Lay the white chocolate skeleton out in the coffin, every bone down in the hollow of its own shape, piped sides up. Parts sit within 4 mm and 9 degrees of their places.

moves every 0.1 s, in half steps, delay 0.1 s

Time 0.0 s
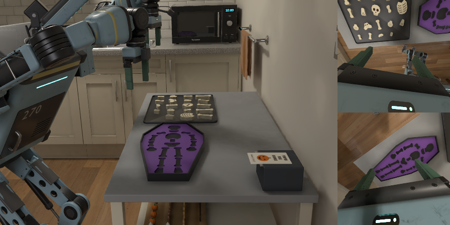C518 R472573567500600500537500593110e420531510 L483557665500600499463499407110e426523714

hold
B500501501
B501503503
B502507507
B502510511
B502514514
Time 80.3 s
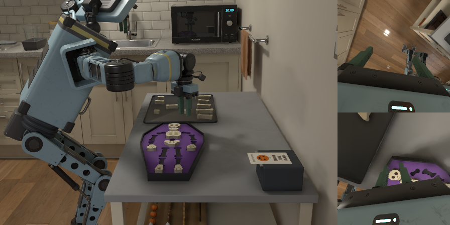C518 R515619622500600500565500424030e457565567 L435557828500600500531500405110e360522828

R510500609500524500500e573482554
R512500607500524500500
R512500605502524500500
R510502605502526500500
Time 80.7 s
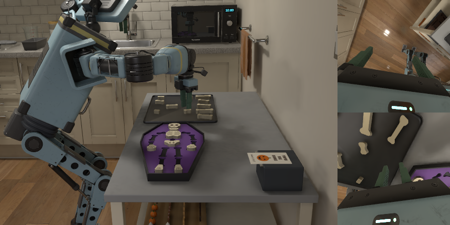C518 R517619646500600499550500414030e473561579 L435557828500600500531499405110e360522828

R509506595500526500500
R507514579500524500500e545492559
R507520554500522498500
R502522530500518498500
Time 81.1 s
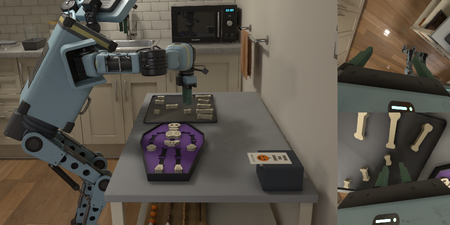C518 R519621666500600499532499405030e487559595 L435557828500600499531499405110e360522828

R501518514502512500500
hold
R500502500
hold
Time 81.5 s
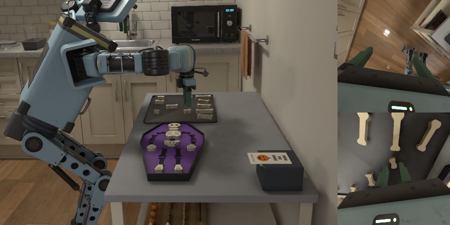C518 R519624667500600500526500404030e488560597 L435557828500600499531499405110e360522828

hold
R500512502500500500497
R502522502
R502528502498498500500
R500526500
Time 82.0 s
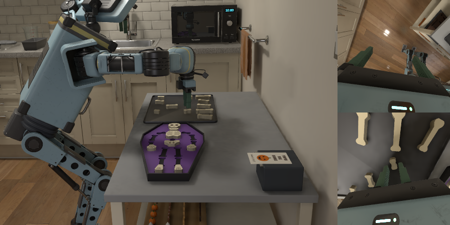C518 R519627668500600500526500404027e488562597 L435557828500600499531499405110e360522828

R498520500
R500514500
hold
hold
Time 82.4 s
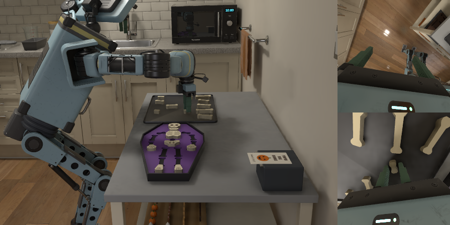C518 R519631668500600499527499404027e488563598 L435557828500600499531499405110e360522828

hold
R500500500500500500486
hold
hold
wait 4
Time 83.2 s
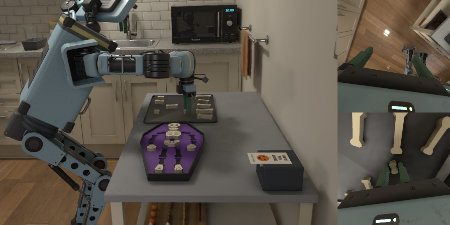C518 R519631668500600499527499404020e488563598 L435557828500600499531499405110e360522828

hold
R500492500
R500478500
R497462490
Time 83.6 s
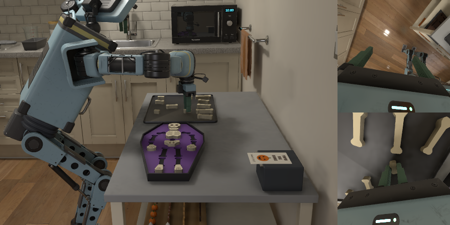C518 R519629668500600499527499404017e488562597 L435557828500600499531499405110e360522828

R488452471
R477456445
R467470418500502500500e446492427
R460486403e431502416
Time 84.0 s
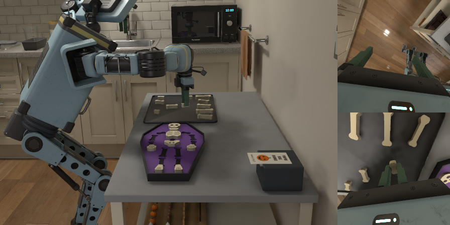C518 R514620657501600500527499404017e481560587 L435557828500600499531499405110e360522828

R456496397e421514417
R456500395e414520421
R456500395e404522428
R456500395e400522436
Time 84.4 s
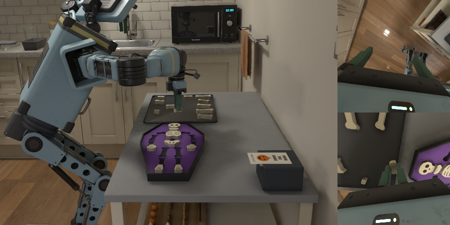C518 R506619637501600500526500404017e467563573 L435557828500600499531499405110e360523828

R456500395500502502500e395524444
R456502397e393526454
R458502399e394528464
R461504408e403528474
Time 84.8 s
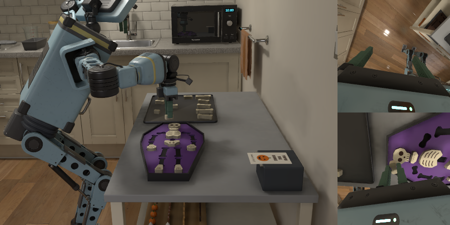C518 R496619612500600500526500403017e438569559 L435557828500600499531499405110e360523828

R467508420
R475512442
R484516463
R493514482
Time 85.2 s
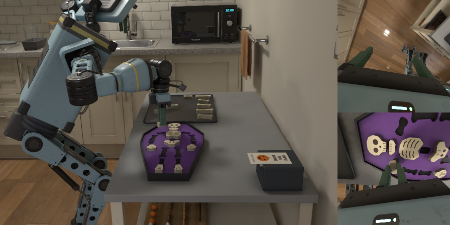C518 R490622599500600500526500403017e425573557 L435557828500600499531499405110e360522828

R498508494
hold
hold
hold
R500506500500502500500
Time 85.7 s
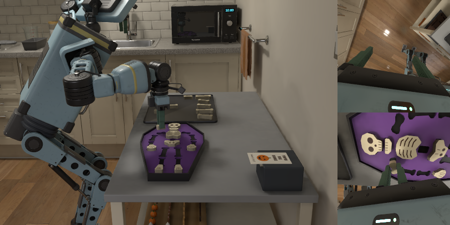C518 R490623598500600500526500403017e424573557 L435557828500600499531499405110e360522828

R500514500498502502500
R500518500
R502518500
R500516500
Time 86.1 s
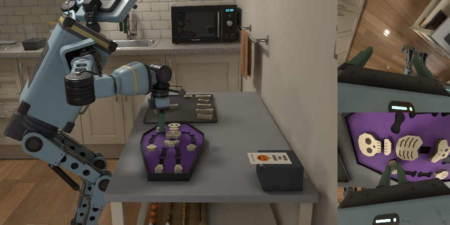C518 R490626598499600499525499403017e425572557 L435557828500600499531499405110e360522828

R500512500
R500510500
R500508500
hold
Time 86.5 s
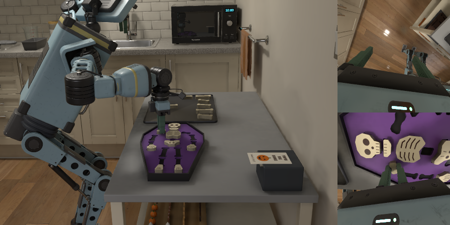C518 R490629598499600499525499403017e425572557 L435557828500600499531499405110e360522828

R500502500
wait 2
R500502500500500502510
R500502500500500502505
R500502500500500500500
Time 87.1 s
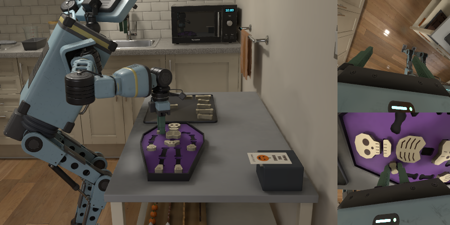C518 R490629598499600499525499403027e425572557 L435557828500600499531499405110e360522828

hold
R500492500
R500478500
R499464510
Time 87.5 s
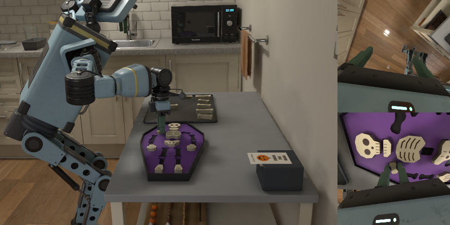C518 R490627598499600499525499403022e425572557 L435557828500600499531499405110e360522828

R500456528500504500500
R501460556500506500500e540498506
R499474586500506500500
R500488602500506500500
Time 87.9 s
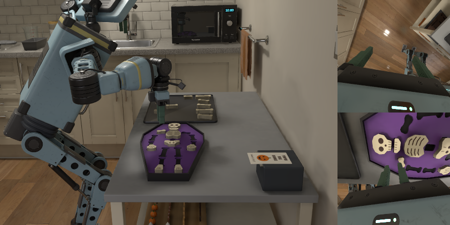C518 R490619609499600499521499402022e433571558 L435557827500600500531499405110e360522828

R498496608502506500500
R498498610502508500500
R500500610502508500500
R500500610500506500500
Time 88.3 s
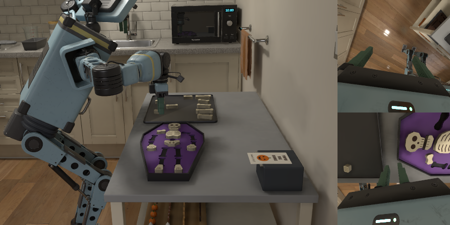C518 R490618633499600499516499401022e453566565 L435557827500600500531500405110e360522828

R500500610500506500500e602470564 Le502500500
R498500610502508500500e598468574
R500500608502508500500
R498500608502508500500
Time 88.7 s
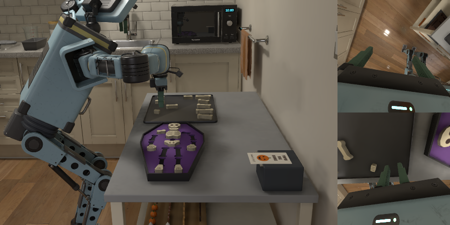C518 R489619656499600499511499401022e475560581 L435557828500600500531500405110e360522828

R500500610502506500500
R500500610502506498500e570480606
R498500610500508500500
R500498610502508500500
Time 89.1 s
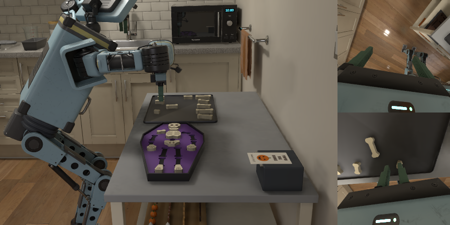C518 R489618680499600499506499400022e491556603 L435557828500600500531500405110e360522828

R500500610502506500500
R500500608502506498500
R498500608500506498500e522492611
R498500608500506500500e516492609
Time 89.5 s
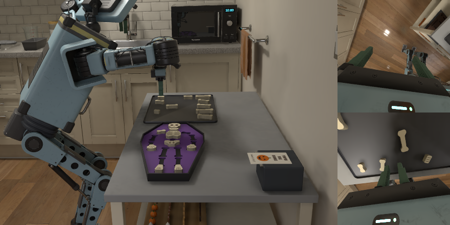C518 R488619704499600499501499400022e498555627 L435557827500600500531500405110e360522828

R500500608502508500500e508496605
R498508596502508500500
R499514578502506498500
R501520554502506498500
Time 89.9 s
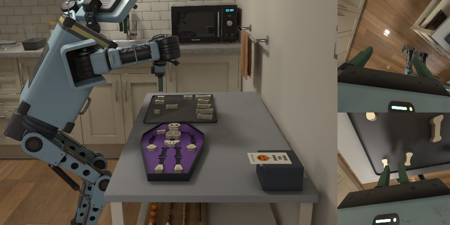C518 R488620724499600500496500400022e499556648 L435557828500600500531499405110e360522828

R500522532
R499518514500504500500
R500510504
hold
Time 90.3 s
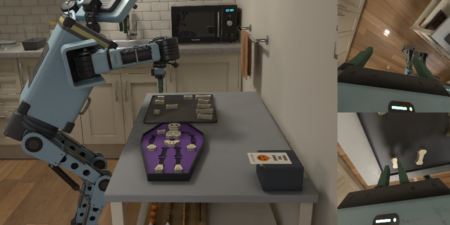C518 R488624729499600500492500400022e499558653 L435557828500600499531499405110e360523828

hold
hold
R500510496500500498505
R498522494
R498528494
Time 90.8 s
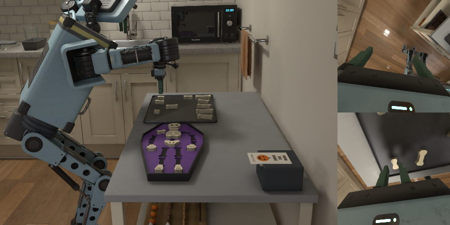C518 R488626728500600500492500400027e499559652 L435557828500600499531499405110e360523828

R500526496
R500520498
R500514500
hold
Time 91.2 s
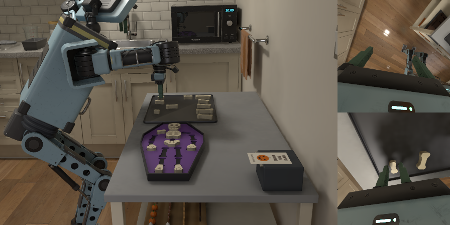C518 R488630728500600500492500400027e499561652 L435557828500600499531499405110e360523828

hold
hold
R500500500500502500486
hold
R500500500500500500500
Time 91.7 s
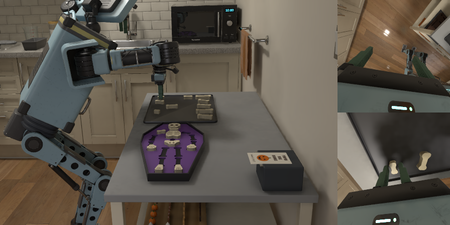C518 R488631728500600500492500400018e499561652 L435557828500600499531499405110e360523828

hold
R500492500
R500478500500500500495
R501464490
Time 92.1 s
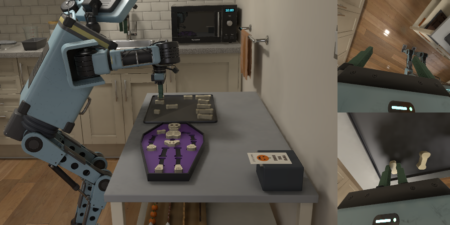C518 R488629728500600500492500400017e499560652 L435557828500600499531499405110e360523828

R506452472500502500500
R511454445500506500500
R517470417500506500500
R520486399500506502500e498488398
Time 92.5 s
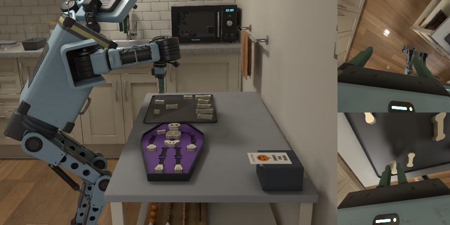C518 R489620719501600500489500401017e499556645 L435557828500600499531499405110e360523828

R520496391500506502500e490494391
R520500389500506500500e482500389
R520502391498506500500e474504392
R522500391498508500500e466504392
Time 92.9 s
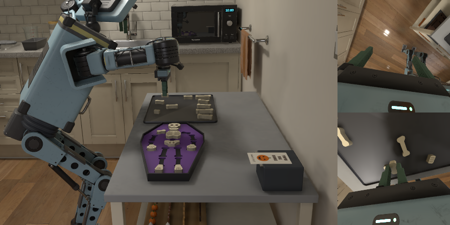C518 R494620693500600501484501401017e496555616 L435557827500600499531499405110e360522829

R522500391498508500500e458506391
R522500391500506500500e450508397
R520500391500506500500
R520500391498506500500
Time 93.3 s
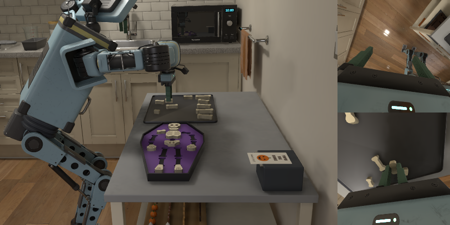C518 R499619669501600501479501402017e485557593 L435557828500600499531499405110e360522828

R520500391498506502500
R522500391498506502500
R522500391500508500500
R522500391500508500500
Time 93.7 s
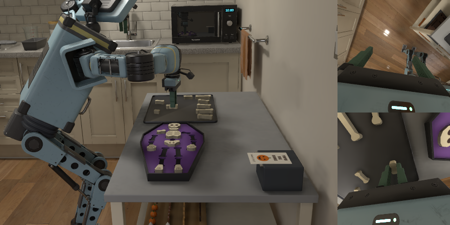C518 R504619646500600501474501403017e470562576 L435557828500600499531499405110e360522828

R520500391498506500500
R520500391498506500500
R522500391500506500500
R522500391500506500500
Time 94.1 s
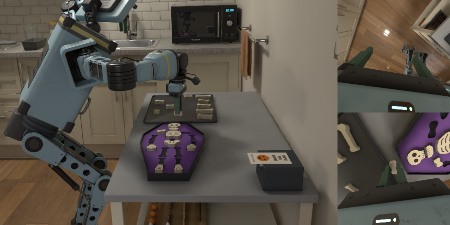C518 R509619622500600501470501405017e455565566 L435557828500600499531499405110e360522828

R520502393498506500500
R518504403498508500500
R517508419500508498500
R512514439500506498500
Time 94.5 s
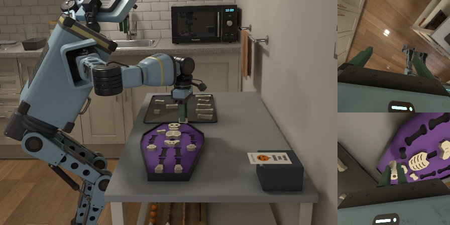C518 R513620602500600501465501406017e446567562 L435557828500600499531499405110e360522828

R508518462498504500500
R505514480
R502506494500502500500
hold
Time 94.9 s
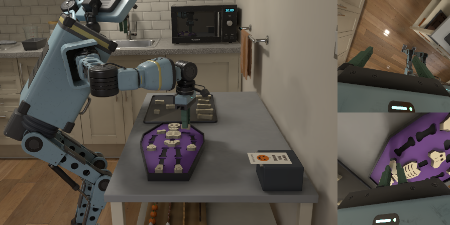C518 R514623596500600501463501407017e444568561 L435557828500600499531499405110e360522828

hold
R500506500
R500514500
R500518500
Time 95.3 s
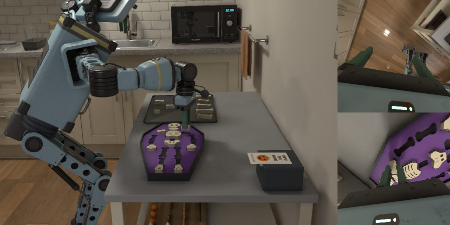C518 R514624596500600501463501407017e444568561 L435557828500600499531499405110e360522828

R500516500
R500514500
R500514500
R500512500
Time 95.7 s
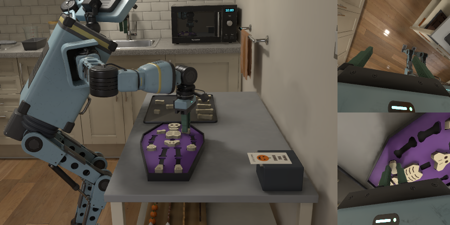C518 R514628596500600501463501407017e444568561 L435557828500600499531499405110e360522828

R500508500
hold
hold
R500502500500500500510
R500502500500500500505
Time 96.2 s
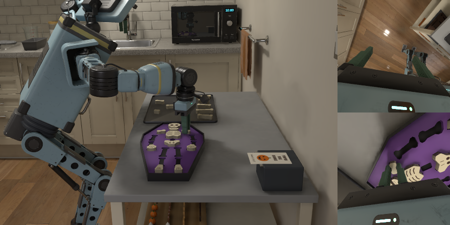C518 R514629596500600501463501407017e444568561 L435557828500600499531499405110e360522828

hold
hold
hold
hold
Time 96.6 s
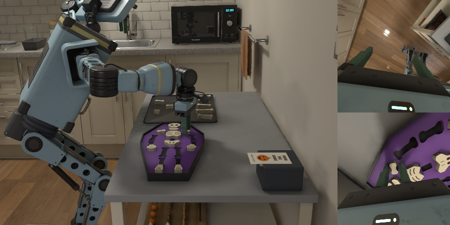C518 R514629596500600500463501407027e444568561 L435557828500600499531499405110e360522828

hold
hold
R500492500
R500480500
R497466510
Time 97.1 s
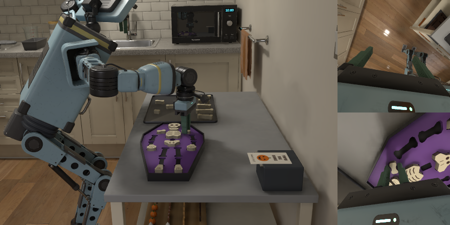C518 R514627596500600501463501407022e444568561 L435557828500600499531499405110e360522828

R491456523
R481460547
R470472574
R463486592500502500500
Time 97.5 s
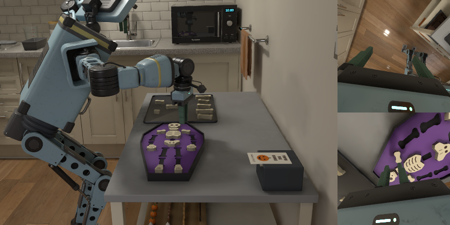C518 R510619606501600501463501407022e446567562 L435557827500600499531499405110e360522828

R460496596
R462500598
R460500598
R460500598500502502500
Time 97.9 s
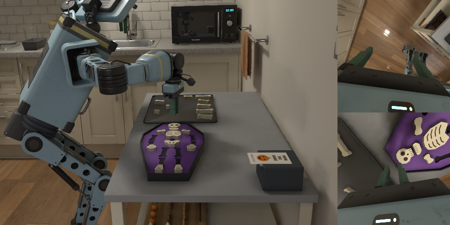C518 R501618627501600500462500408022e454566565 L435557828500600500531499405110e360522828

R460500598e562488536 Le500500500
R460500600e566484540
R460498598e569482548
R460502598502502500500
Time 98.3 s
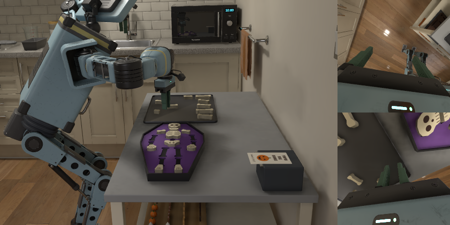C518 R493618648500600500461500408022e468563575 L435557828500600500531499405110e360522828

R462502594
R465508584
R472516570
R481522549500502500500
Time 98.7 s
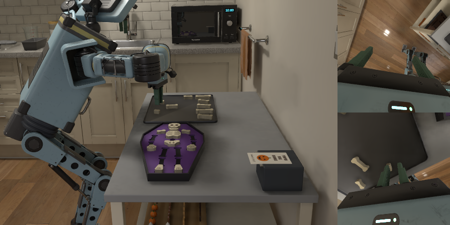C518 R485620666500600500460500408022e482562589 L435557828500600500531499405110e360522828

R488524527
R495518512
hold
hold
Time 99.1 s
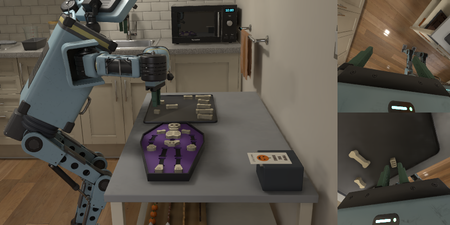C518 R484624670500600500459500409022e485564593 L435557827500600499531499405110e360522828

hold
R500500500
R500502500500500500503
R500512500500498500500
R502522500
R502526500
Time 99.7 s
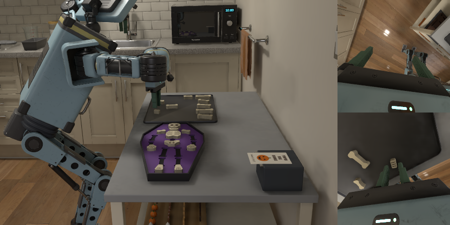C518 R484626670500600500460500408025e485565592 L435557828500600499531499405110e360522828

R500526500
R500520500e500504498
R500514500e500498496
hold
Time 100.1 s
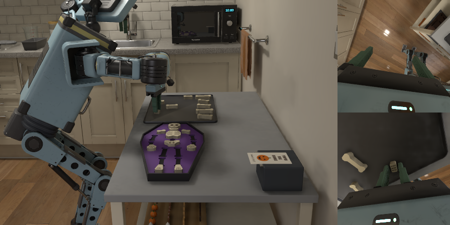C518 R484631670500600500460500408025e485566593 L435557828500600499531499405110e360522828

hold
hold
hold
R500500500500500502486
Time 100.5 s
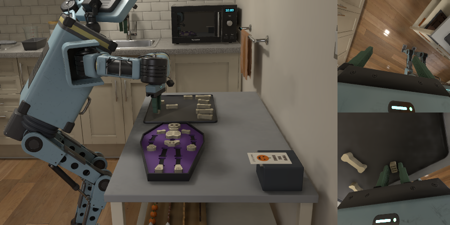C518 R484631670500600500460500408025e485566593 L435557828500600499531499405110e360522828

hold
hold
hold
R500498500500500500496
R500486500
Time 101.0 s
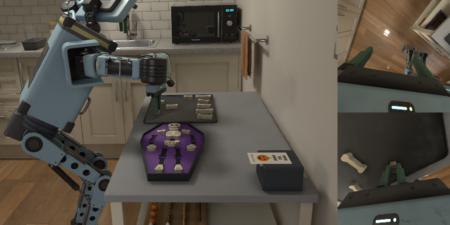C518 R484631670499600500460500408015e485567593 L435557828500600499531499405110e360522828

R500472496
R503460482500510498500
R506454464500520500500
R512464435500528500500
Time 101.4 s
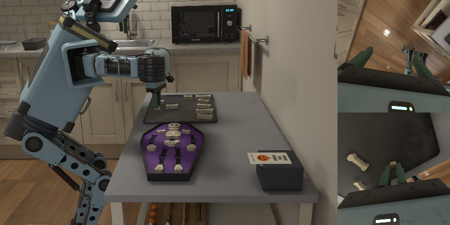C518 R485623666500600500453500411015e482564588 L435557828500600499531499405110e360522828

R515478411500534500500
R518490397500536500500
R518496395500534500500
R518500395498534500500
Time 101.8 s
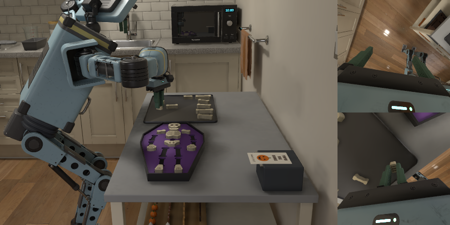C518 R488620645500600501433501426015e464565571 L435557827500600499531499405110e360522828

R518502395498536500500
R518502395498536500500
R520500393500536500500
R520500393500534500500
